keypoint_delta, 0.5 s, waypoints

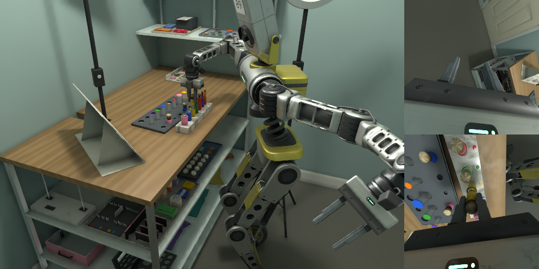R -52 673 1563, 0 100 0, 92 0 -39, 21. L 265 517 501, -71 70 -9, -50 -41 76, 50. Base. Camera 1606, 0 49 87, 100 0 0

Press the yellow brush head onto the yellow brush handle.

R500524500520500492481500508 L500500500 B500500500
